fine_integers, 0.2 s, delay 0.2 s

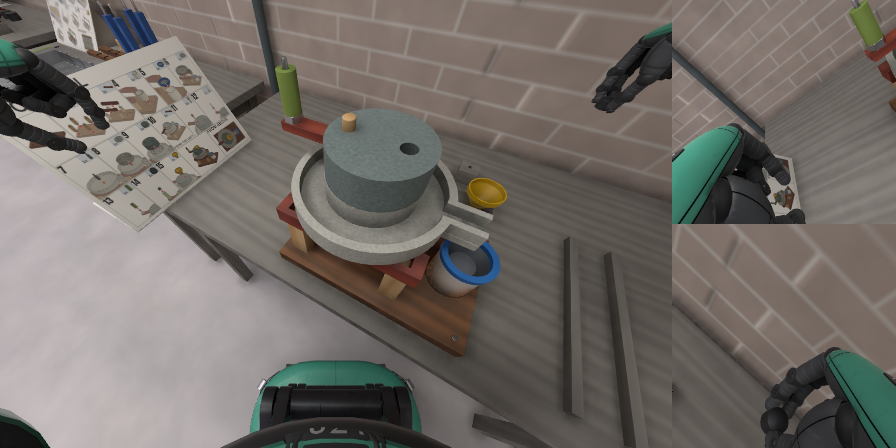R 594 -496 264, 0 -1 -100, 93 -37 0, 14, tips 14 30 125, 27 58 126, 8 60 125, -10 42 56, -22 42 51. L 448 330 295, 23 -11 -97, -88 41 -26, 13, tips 15 -27 124, 15 -68 125, 7 -43 74, -10 -40 66, -22 -39 59. Base. Head 0 42. Camera 181 0 469, 57 0 -82, 0 -100 0
59438,-49619,26388,25943,17551,-110,1408,1356,3013,12458,2687,5849,12630,788,5995,12528,-1007,4223,5610,-2191,4179,5078,44784,32951,29488,-16046,25159,-3288,1342,1495,-2691,12383,1488,-6752,12549,663,-4314,7423,-971,-4010,6584,-2165,-3863,5916,0,0,0,-8,7342

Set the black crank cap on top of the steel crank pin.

58348,-40551,31918,23603,20762,-155,0,2200,6311,11057,1987,3848,11730,576,4502,11813,-1012,4284,5598,-2150,4167,5097,44780,32959,29493,-16046,25158,-3294,1353,1499,-2670,12385,1479,-6725,12574,657,-4325,7445,-974,-4002,6584,-2132,-3877,5862,-2,-6,1,20,7342
